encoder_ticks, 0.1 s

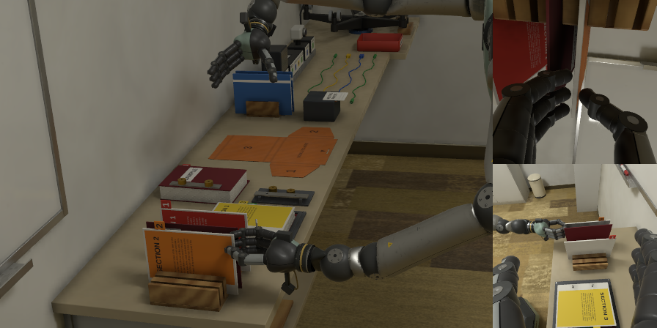R joints 86 16 -68 55 -63 32 137, 689 79 410, 1 88 -48, 100 -1 -1, 126, tips 0 -75 145, 23 74 147, 0 74 147, -23 74 147. L joints 0 50 -33 84 28 13 -38, 636 408 126, 99 -16 -1, 16 99 1, 8, tips 0 14 145, 23 -12 147, 0 -12 147, -23 -12 146. Torso joints 796. Base. Camera 156 1902 956, 26 -89 -38, -96 -26 -6
3024,2235,1276,2669,1326,2408,3605,126,0,-75,145,23,74,147,0,74,147,-23,74,147,2043,2620,1673,3003,2362,2192,1618,8,0,14,145,23,-12,147,0,-12,147,-23,-12,146,796,0,0,2048

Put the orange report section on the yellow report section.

3024,2235,1276,2669,1326,2408,3606,126,0,-75,145,23,74,147,0,74,147,-23,74,147,2043,2621,1674,3003,2362,2192,1619,0,0,9,145,23,-7,147,0,-7,147,-23,-8,146,796,0,0,2048
